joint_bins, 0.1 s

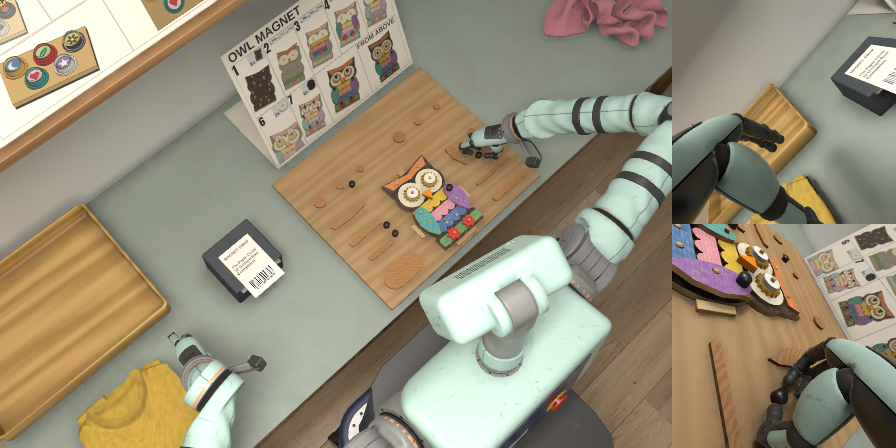R joints 37 108 -64 115 133 -18 -44, 396 -414 9, 0 -1 -100, 80 59 -1, 13, tips 15 22 91, 14 57 91, 5 37 62. L joints -7 96 31 137 99 -83 76, 401 334 191, -1 0 -100, -100 0 1, 81, tips 13 10 103, 18 -89 104, 3 -90 105. Torso joints 192. Base. Camera 76 344 1431, 27 -27 -93, -67 -74 2

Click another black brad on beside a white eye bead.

128 128 128 128 128 128 128 20 128 128 128 128 128 128 128 128 128 128 128 128 128 128 128 128 255 128 128 128 128 128 128 128 128 128 128 128 128 128
